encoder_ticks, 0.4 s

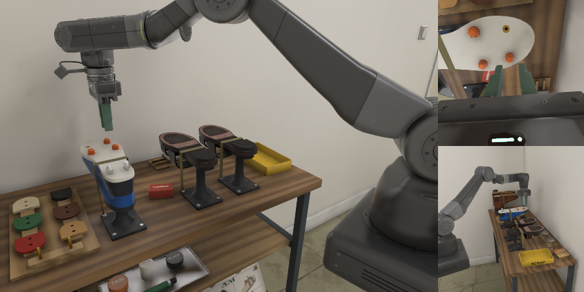R joints -25 65 29 0 85 129, 747 251 207, 0 0 -100, 97 -24 0, 24. Torso joints 466. Base. Camera 7 589 452, 64 -67 -37, -72 -69 1
1762,2792,2379,2048,3019,3516,24,466,0,0,2048

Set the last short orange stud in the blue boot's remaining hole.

1829,2727,2481,2047,2982,3241,24,466,0,0,2048
